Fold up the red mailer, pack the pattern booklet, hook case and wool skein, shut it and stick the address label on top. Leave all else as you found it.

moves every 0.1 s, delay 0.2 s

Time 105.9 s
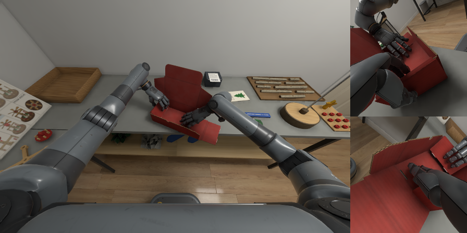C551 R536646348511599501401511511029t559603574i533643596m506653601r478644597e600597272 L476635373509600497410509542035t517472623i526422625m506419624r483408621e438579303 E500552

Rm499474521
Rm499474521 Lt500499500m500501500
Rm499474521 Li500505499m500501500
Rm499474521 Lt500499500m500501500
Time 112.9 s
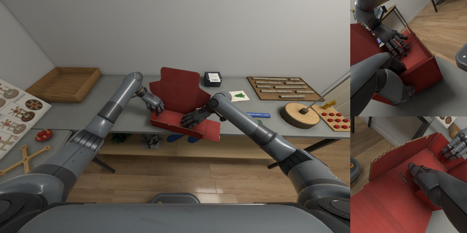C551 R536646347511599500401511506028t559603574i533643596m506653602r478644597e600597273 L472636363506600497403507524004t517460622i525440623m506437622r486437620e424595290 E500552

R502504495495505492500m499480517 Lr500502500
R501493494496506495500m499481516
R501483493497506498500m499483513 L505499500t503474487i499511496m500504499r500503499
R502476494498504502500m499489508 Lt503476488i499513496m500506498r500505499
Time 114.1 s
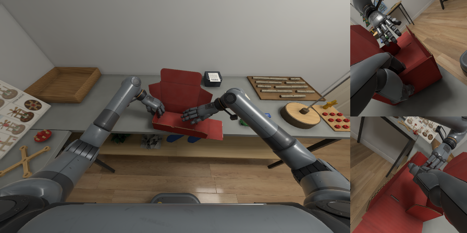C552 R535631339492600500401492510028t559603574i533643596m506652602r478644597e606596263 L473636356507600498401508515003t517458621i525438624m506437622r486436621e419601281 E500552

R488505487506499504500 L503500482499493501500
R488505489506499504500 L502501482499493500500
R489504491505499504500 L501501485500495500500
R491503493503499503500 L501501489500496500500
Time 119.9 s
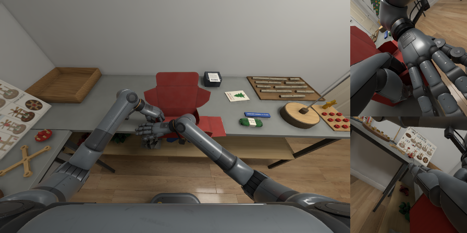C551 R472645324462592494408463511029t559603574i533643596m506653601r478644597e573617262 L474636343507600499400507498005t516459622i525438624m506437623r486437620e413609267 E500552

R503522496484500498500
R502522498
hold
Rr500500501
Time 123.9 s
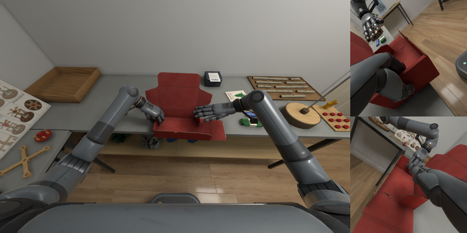C552 R549625338474597504404474514029t559603574i533643596m506653601r478645597e606601252 L474636343507600497402507516003t517457622i525437625m506438622r486439619e414606272 E500552

L500501500
R502500501 L500504500
R505500504 L500507500
R513500510 L500509500500501500500
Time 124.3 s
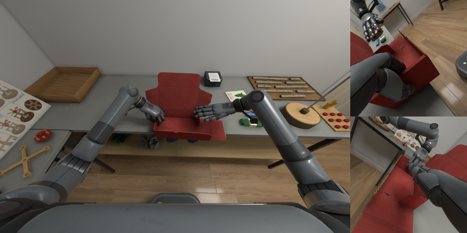C552 R549625338475597504404474514029t559603574i533643596m506653601r478645597e606601252 L474636343507600497402507516003t517457622i525437625m506438622r486439619e414606272 E500552

R521501517500499500500 L500511500
R524500520
R523499519 L499511500t504473486i498519493m500504500r500501500
R521498517
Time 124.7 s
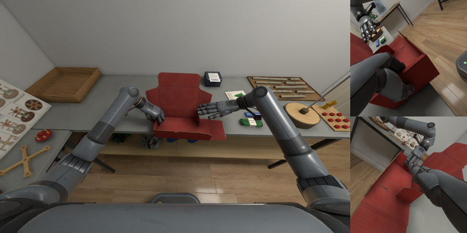C551 R556625343474597504404474513029t559603574i533643596m506653601r478645597e606600256 L474637344507600498402508517003t517457622i525437625m506438621r486439619e414606273 E500552

R517499513499500500500r500501499
R512501506496502500500
R508503496492503501500
R508504485484506503500r500499501 L500511499
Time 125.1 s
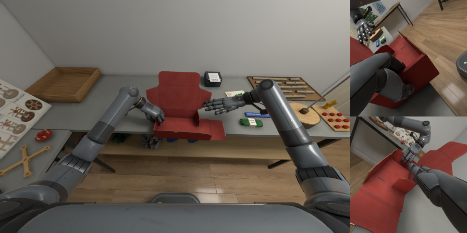C551 R564624349474596502404474513029t559603574i533643596m506653601r478646596e607597261 L474637344508600498402508517003t517457622i525437625m506437623r486438620e414606273 E500552

R510506477477508504500
R510506475476508504500r500499501
R510505475476508504500
R509504475475508504500
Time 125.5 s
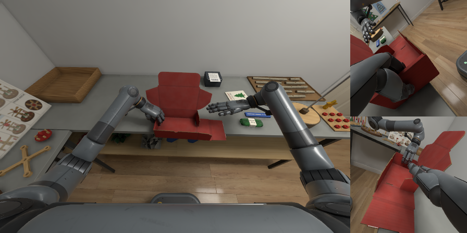C551 R568625340469593480407475528029t559603574i533643596m506653601r478645597e608596259 L474637344508600498402508516003t517457622i525437625m506437623r486438620e414606272 E500552

R509503475474508504500
R507504475474507504500
R505506475473506504500
R503507476473506505500
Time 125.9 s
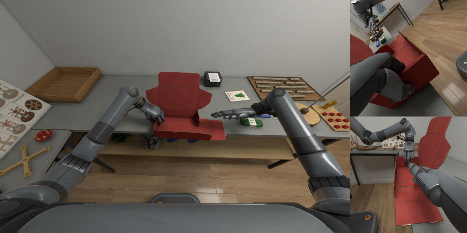C551 R572626327459578452413484547029t559603574i533643596m506653601r478645597e611596254 L474637344508600498402508516003t517457622i525437625m506437623r486438620e414606272 E500552

R502507477473505505500
R501506479475504505500
R501506480476505504500
R501506478477505504500
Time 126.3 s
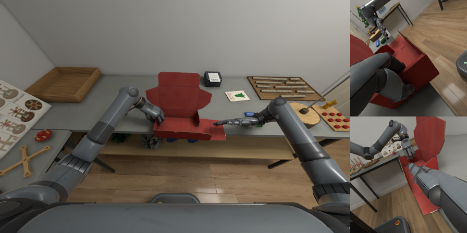C551 R573628315450550429418499558029t559603574i533643596m506653601r478645597e612596250 L474637344508600498402508516003t517457622i525437625m506437623r486438620e414606272 E500552

R500506474479504504500
R495505466487502503500
R489503462
R477502475502499500500
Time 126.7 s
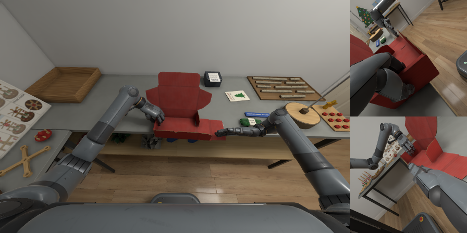C551 R572629303443522421422514561029t559603574i533643596m506653601r478645597e612597243 L474637344508600498402508517003t517457622i525437625m506437623r486438620e414606272 E500552

R469503496506497499500
R477504518505495499500
R490504533502494500500
R495501539498497500500
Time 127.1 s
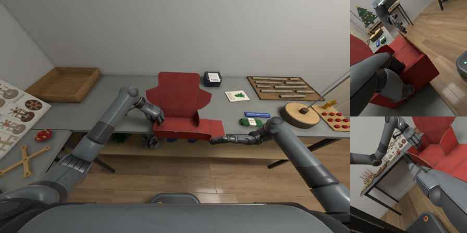C551 R562630295445526420420512559029t559603574i533643596m506653601r478645597e613598233 L474637344508600498402508516003t517457622i525437625m506437623r486438620e414606273 E500552

R491498539494499500500
R480498533493501500500
R469499526493502500500
R466499512496503500500
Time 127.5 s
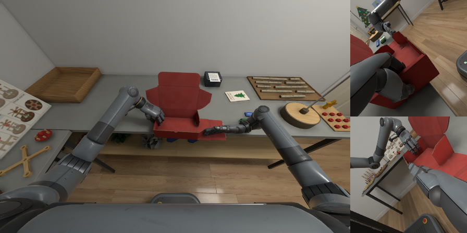C551 R558630311449521417417514554027t559603574i533643596m506651604r478645597e607601250 L474637344508600498402508516003t517457622i525437625m506437623r486438620e414606272 E500552

R468499499499503500500m500502497e497505494
R472500488500503501500m500502497e502504485
R477499484e502504482
R484500486499501500500
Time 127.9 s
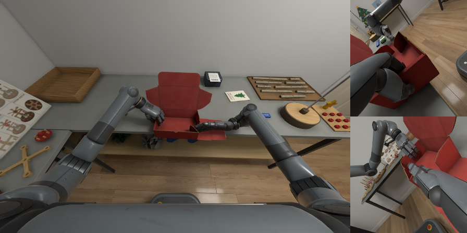C551 R544629314446517418419517557028t559603574i533643596m506653602r478645597e603604254 L474637344508600498402508516003t517457622i525437625m506437623r486438620e414606272 E500552

R490500491m500500501
R495501496m500499501
hold
R500501501i500499501m500499501
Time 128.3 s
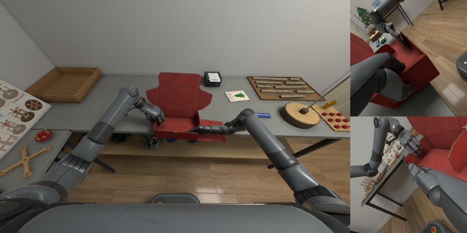C551 R538629308444516419420517558029t559603574i533643596m506654600r478645597e604605248 L474637344508600498402508517003t517457622i525437625m506437623r486438620e414606272 E500552

R501501502
R506502509501499500500
R513504516502499500500
R523504518502499500500
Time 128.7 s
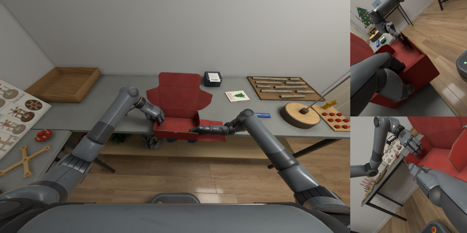C551 R538629308444516419420517558029t559603574i533643596m506653601r478645597e604605248 L474637344508600498402508517003t517457622i525437625m506437623r486438620e414606272 E500552

R531503515502500499500
R538501505
R541499494
R536499488
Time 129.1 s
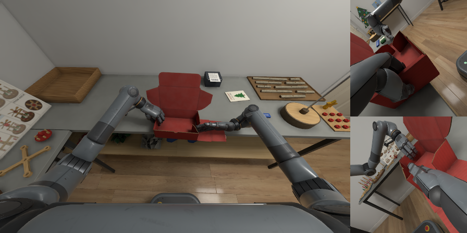C551 R549630314445519419420515558028t559603574i533642597m506653601r478645597e604603253 L474637344508600498402508517003t517457622i525437625m506437623r486438620e414606272 E500552

R525499487
R512500492
hold
hold
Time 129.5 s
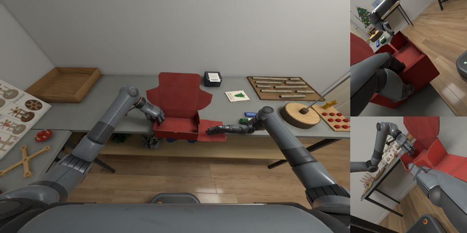C551 R563630309444520419420515558028t559603574i533642597m506653601r478645597e609600248 L474637344508600498402508517003t517457622i525437625m506437623r486438620e414606272 E500552

hold
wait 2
R500501502
R500501503
hold
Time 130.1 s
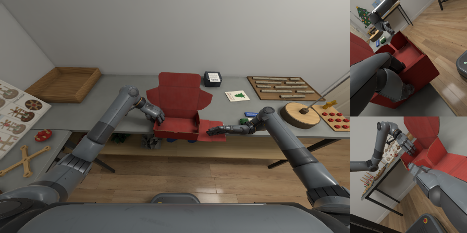C551 R563630309445520419420515558028t559603574i533642597m506653601r478645597e609600248 L474637344508600498402508517003t517457622i525437625m506437623r486438620e414606272 E500552

hold
hold
R504502496505499499500
R508505489512499498500
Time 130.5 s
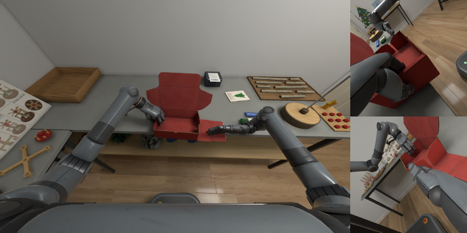C551 R563630309445520419420515558028t559603574i533642597m506653601r478645597e609600248 L474637344508600498402508517003t517457622i525437625m506437623r486438620e414606272 E500552

R512508482518499496500
R516510478524499494500
R517511477526499494500
R517511478526499494500
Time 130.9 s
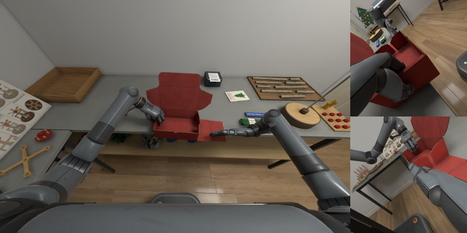C551 R567633303447539425420506559028t559603574i533642597m506653601r478645597e612599241 L474637344508600498402508517003t517457622i525437625m506437623r486438620e414606272 E500552

R517511480525499494500
R517512482525498494500
R514514486525497493500
R511516491525496492500
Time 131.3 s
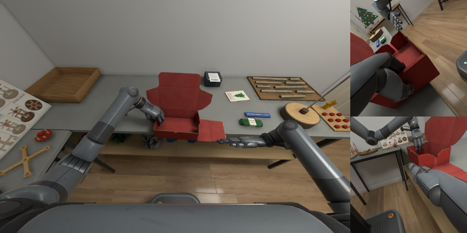C551 R575639294453571447419490558028t559603574i533642597m506653601r478645597e614595223 L474637344508600498402508517003t517457622i525437625m506437623r486438620e414606272 E500552

R508517495525495492500
R508517497524495492500
R508516499523495492500
R507517500522495492500
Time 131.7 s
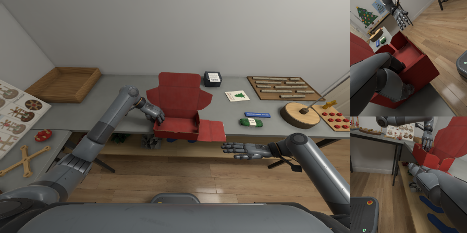C551 R581646291466591477414480547028t559603574i533642597m506653601r478645597e611594209 L474637344508600498402508517003t517457622i525437625m506437623r486438620e414606272 E500552

R506523503518496493500
R504529508513497495500
R502528518507499497500
R501521527
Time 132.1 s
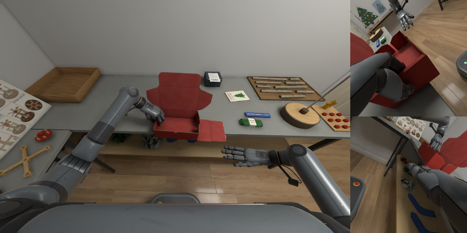C551 R584655292477597503409477535028t559603574i533642597m506653601r478645597e605596201 L474637344508600498402508517003t517457622i525437625m506437623r486438620e414606273 E500552

R501508532
R500496531
R500483522500499500500
R499473513
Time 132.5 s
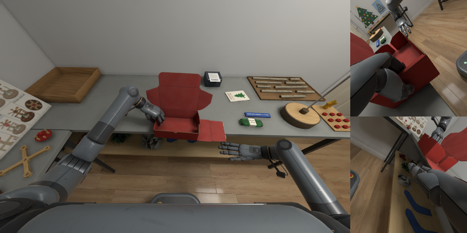C551 R585662303478597507409477534028t559603574i533642597m506653601r478645597e605601209 L474637344508600498402508517003t517457622i525437625m506437623r486438620e414606272 E500552

R498467516500497500500r500501499
R498466524500494500500
R497468532500493500500r500499500
R495470535500495500500
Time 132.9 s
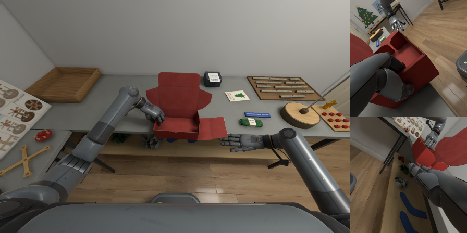C551 R584649311478597507407477530028t559603574i533642597m506652602r478645596e608600216 L474637344508600499402508517003t517457622i525437625m506437623r486438620e414606273 E500552

R492472534500497500500
R487472531500498500500m500502498e506494532
R478473521m500502497
R470474512
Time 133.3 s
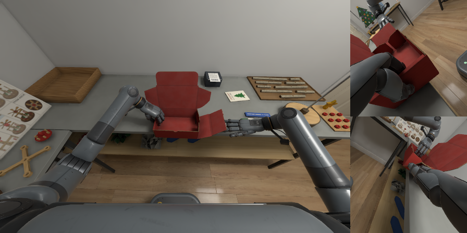C551 R581636325478597505405478523028t559603574i533642597m506652603r478644597e612599231 L474637344508600498402508516003t517457622i525437625m506437623r486438620e414606272 E500552

R464478507500500501500m500502497
R460481505500499500500
R460488505499499498500
R463492505499499494500
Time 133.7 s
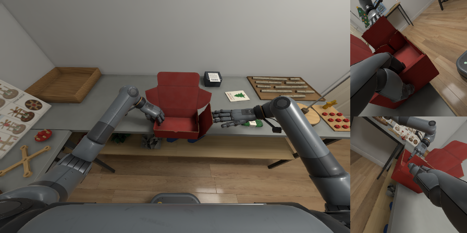C551 R567625330478597505405478522028t559603574i533642597m506652602r478644597e613597239 L474637344508600498402508516003t517457622i525437625m506437623r486438620e414606272 E500552

R471492506497497488500
R479492506496496483500
R485500505498497486500
R487509504499498492500
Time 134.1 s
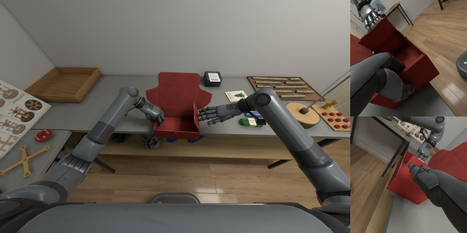C551 R553620331492600501402492519028t559603574i533642597m506653601r478644597e612596248 L474637344508600498402508516003t517457622i525437625m506437623r486438620e414606272 E500552

R492513503499499497500
R496513502
R499507501m500500501
R502499501
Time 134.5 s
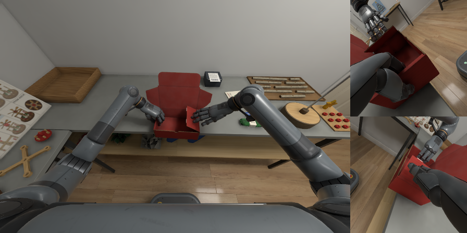C551 R549623332503600499402503517029t559603574i533642597m506655599r478644597e612594255 L474637344508600498402508517003t517457622i525437625m506437623r486438620e414606272 E500552

R508489501500500501500m500497504
R516483501500500502500
R532488499500500503500m500497503
R547496498500500504500m500499501
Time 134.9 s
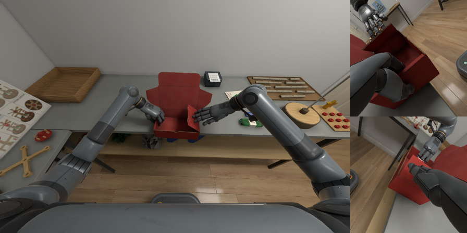C551 R551620332501600500402501517029t559603574i533642597m506654600r478644597e612594254 L474637344508600498402508517003t517457622i525437625m506437623r486438620e414606272 E500552

R554504497499500500500
R553510497499500494500m500501499
R542510499498500491500
R529507499498500492500
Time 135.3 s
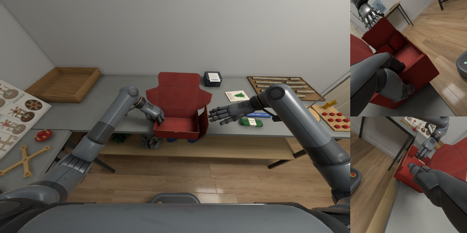C551 R572619330499600500401499517028t559603574i533642597m506652602r478644597e617590247 L474637344508600498402508516003t517457622i525437625m506437623r486438620e414606272 E500552

R515503501499500495500
R505502501
hold
hold
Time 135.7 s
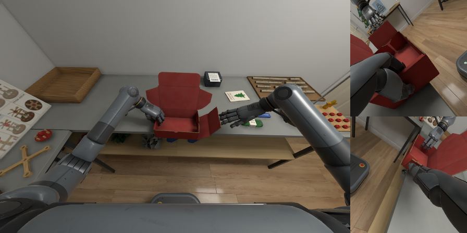C551 R583622329508600499402508517028t559603574i533642597m506653602r478644597e619586244 L474637344508600498402508517003t517457622i525437625m506437623r486438620e414606272 E500552

hold
Rt509493503i499496505m500498502r500500501
Rt522469519i498485515m500488510r501495506
Rt514439537i497475520m500473518r502485513
Rt481416545i497469521m500462519r502477517
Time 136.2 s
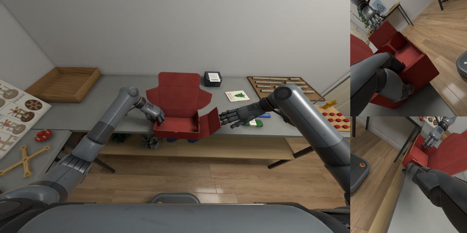C551 R583622329508600498402508517030t563599576i533640600m506651603r478644597e619586244 L474637344508600498402508517003t517457622i525437625m506437623r486438620e414606272 E500552

Rt443414530i498479512m500473511r503470517
Rt449442512i499488506m500482505
Rt465470499m500492502r501487506
Rt485489497m500495501
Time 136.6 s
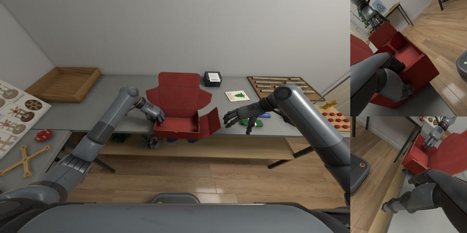C551 R583622329508600498402508517088t541506625i529608623m506614624r481615618e619586244 L474637344508600498402508517003t517457622i525437625m506437623r486438620e414606272 E500552

Rt493498499i500498501m500495500r500496501
R499501503500500501500
R497501504500500502500t499503501
R496501505500499504500t499504501m500499500r500496500
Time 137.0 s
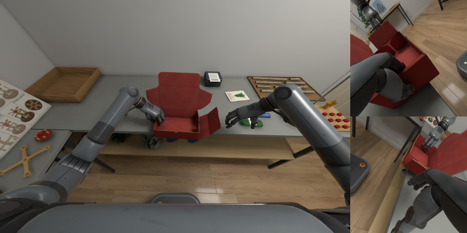C551 R583622329508600498402508517096t518489622i529605624m506606625r482606621e619586244 L474637344508600498402508517003t517457622i525437625m506437623r486438620e414606272 E500552

R495502505501499505500t500505501i500495501m500497500r500498500
R495502506501499505500i499494501m500495500r500496500
R495502506500499505500t500504500i499494500m500495500r500496500
R494502506500499505500i500496500m500495500r500496500
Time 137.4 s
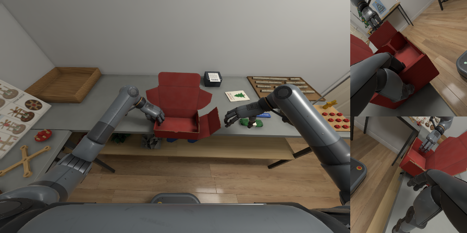C551 R581622331502600500401502516091t517494624i529601625m506603624r482602621e618588245 L474637344508600498402508517003t517457622i525437625m506437623r486438620e414606272 E500552

R494502506501499505500t500504501i500499500m500499500r501494500
R494502506501499505500t500515501i500493501m500495500r501494500
R495501506501499505500t500504500i500496500m500495500r500497500
R495501506501499505500m500495500r500496500
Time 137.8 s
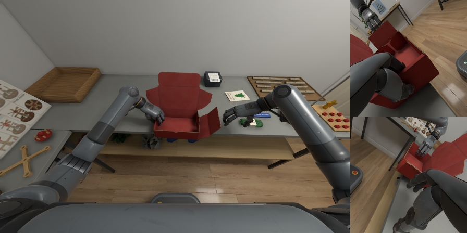C551 R578623333494600501401494514082t517498624i528596625m506598624r483596621e617590247 L474637344508600498402508517003t517457622i525437625m506437623r486438620e414606272 E500552

R495502506500499505500t500499499i500499499m500495500r500495500
R494502506500498505500i500497499m500495500
R494502506501499505500t500503500i500496500m500495500r500495500
R494502506501499505500t500504500i500495500m500495500r500496500
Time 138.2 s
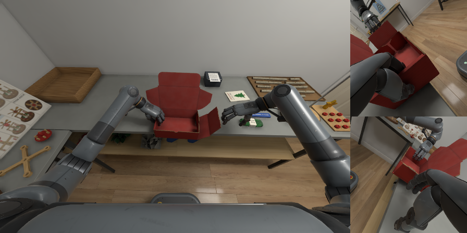C551 R575623335486599501402486512071t517504624i528591625m506591624r484590621e615592248 L474637344508600498402508517003t517457622i525437625m506437623r486438620e414606272 E500552

R494502506501499506500t500506500m500498500
R488501506500499507500t499500500i500498500m500498500
R482499505500499508500t500499500m500499500
R476497505501500508500m500499500
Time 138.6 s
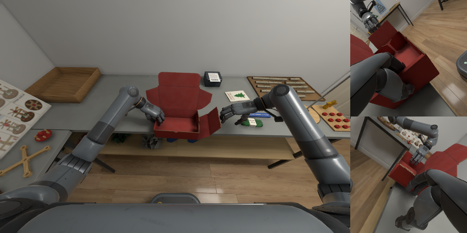C551 R572623337477597503403477510061t517509624i527586625m506586624r484586621e613594250 L474637344508600498402508517003t517457622i525437625m506437623r486438620e414606272 E500552

R473496505501500509500m500501500
R470497504501500509500m500501500
R468497504501500508500
R467498504500500505500
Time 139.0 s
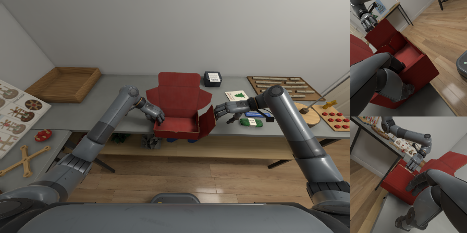C551 R561621338465594504407465509062t517507624i527586625m506586624r484586621e610598252 L474637344508600498402508517003t517457622i525437625m506437623r486438620e414606272 E500552

R467499504
R467500503500500501500
R467502503
R469507503m500501500
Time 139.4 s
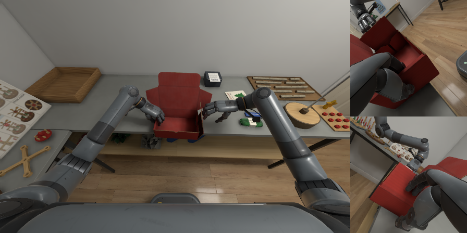C551 R546620339459591504409459509062t517507624i527586625m506586624r484586621e605602254 L474637344508600498402508517003t517457622i525437625m506437623r486438620e414606272 E500552

R474512503t500502500i500499500m500498500r500498500
R479516503500500499500i500499500m500499500
R484518502500500497500t500510500i500495500m500497500r500496500
R490515502499500494500t501521498i499488499m500495500
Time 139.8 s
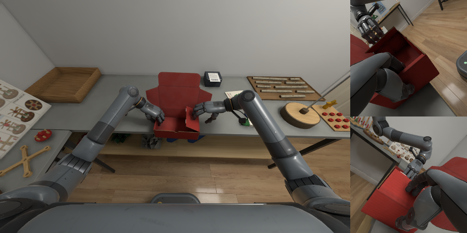C551 R534623340459591504409458509060t517508624i527584625m506584624r484585621e601605256 L474637344508600498402508517003t517457622i525437625m506437623r486438620e414606272 E500552

R494510502499500492500t501524496i499486498m500493499r500495500
R496508502499500492500t501524495i499484498m500489499
R496508502499500492500t499494501i500502501m500499501
R495510502499500490500t499495501i500503501r501494500
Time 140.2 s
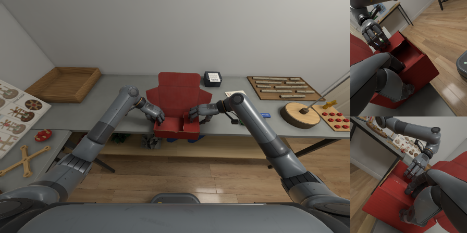C551 R530628341467594503406467509034t518525622i526574624m506578623r484580621e600605258 L474637344508600498402508517003t517457622i525437625m506437623r486438620e414606272 E500552

R495514501499500488500t500499501i500501501m500503501r501492500
R498514501499500489500t501505500i500498500
R501512501499500490500t501507499i500497499m500498499
R503510503498500490500t501507499i500497500m500497500r500499500
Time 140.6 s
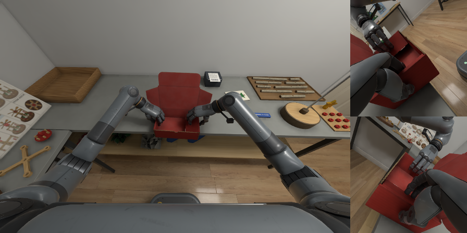C551 R529632341482598502402482510039t517521623i526574625m506578625r485573621e600603262 L474637344508600498402508517003t517456622i525436625m506437623r486438620e414606272 E500552

R504508504498500490500i500497500
R505505504499500492500i500497500m500498500r500499500
R505502504500500495500t500503499i500495499m500498499r500498500
R507501503500500501500t500503500m500498500
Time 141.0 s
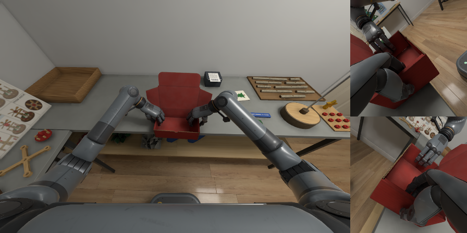C551 R531635341496600500401496510030t518527623i526572625m506575625r485572621e600601265 L474637344508600498402508517003t517456622i525436625m506437623r486438620e414606272 E500552

R508500502500500506500
R507500502500501506500m500499500
Rt500503499i500494499m500498499r500498499
Rt500504499i499493499m500497499
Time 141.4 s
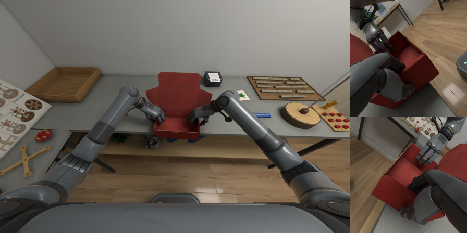C551 R533635341493600501401493510026t518530623i526571624m506573624r485572621e601601265 L474637344508600498402508517003t517456622i525436625m506437623r486438620e414606272 E500552

R500501501t500505499 L500501501500500500500
Rt500504499i499493499m500498500
Rt500505499i499493499m500498500
Rt500506499i499493499m500497500r500499500
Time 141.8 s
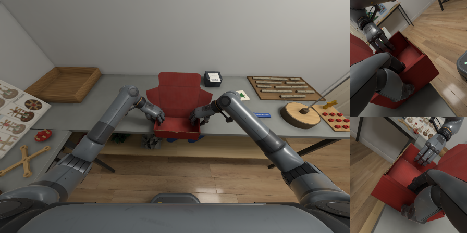C551 R533635341492600500401492510019t518534622i525568624m506571624r485570621e601601263 L474636344508600498402508516003t517456622i525436625m506437623r486438620e414606272 E500552

Rt500507498i499492498
R500501501t501509498i499490498m500496500
R501500501500499500500t501510497m500496499r500499500 L498502500
R502500500t501511496i499489497m500496499r500498500
R502500500t502513496i499488497m500495499
